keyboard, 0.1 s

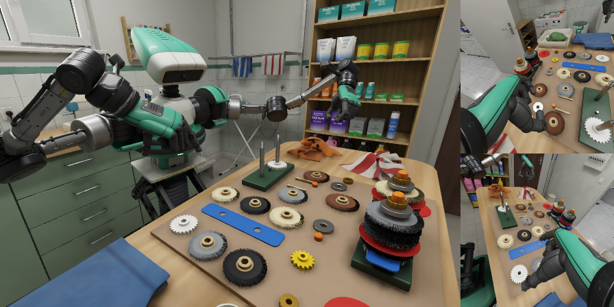R -136 166 480, -2 92 39, 100 -1 9, 72, tips 15 -12 123, 15 105 124, 6 44 74, -10 40 66, -22 39 59. L 346 182 771, -42 91 -4, -6 1 100, 24, tips 17 -20 106, 17 -74 108, 6 -44 74, -10 -40 66, -21 -39 60. Base. Camera 413, -1 35 94, 100 3 0

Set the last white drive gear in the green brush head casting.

-
